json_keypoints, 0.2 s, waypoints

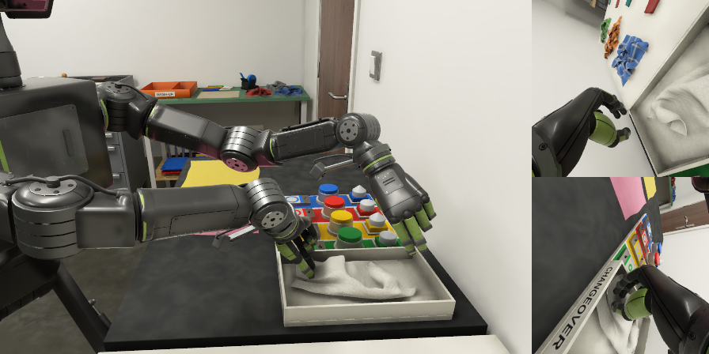R 551 214 34, 49 17 -86, -54 83 -14, 12, tips 15 33 125, 24 60 125, 6 61 125, -10 40 66, -21 39 60. L 727 271 122, 41 27 -87, -54 84 1, 25, tips 15 -27 125, 24 -66 125, 6 -67 125, -10 -40 66, -21 -39 59. Base. Camera 804 -361 494, -48 79 -38, 86 51 -2
{"right": {"points": [492.6, 193.9, 137.0, 559.7, 201.1, 36.5, 542.6, 227.7, 32.1], "thumb": [15.0, 33.5, 124.6], "index": [23.7, 60.2, 125.0], "middle": [6.2, 60.6, 125.0], "ring": [-9.8, 40.2, 66.3], "little": [-21.5, 39.0, 60.1]}, "left": {"points": [677.9, 238.6, 226.8, 714.7, 289.9, 122.4, 738.8, 252.3, 122.0], "thumb": [14.6, -26.8, 124.5], "index": [23.8, -66.3, 125.5], "middle": [6.5, -66.6, 124.9], "ring": [-9.7, -39.8, 66.1], "little": [-21.1, -39.4, 59.1]}, "base": [0.0, 0.0, 0.000]}

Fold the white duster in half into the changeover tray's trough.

{"right": {"points": [495.2, 189.7, 137.1, 562.3, 196.8, 36.6, 545.0, 223.7, 32.2], "thumb": [14.9, 34.0, 123.9], "index": [23.7, 60.6, 125.5], "middle": [6.2, 60.7, 125.0], "ring": [-9.9, 40.4, 66.1], "little": [-21.1, 39.0, 59.7]}, "left": {"thumb": [14.5, -26.4, 124.5], "index": [23.9, -66.3, 125.4], "middle": [6.2, -66.1, 124.7], "ring": [-9.7, -39.7, 66.1], "little": [-21.6, -39.5, 58.3]}, "base": [-0.2, -0.1, 0.000]}
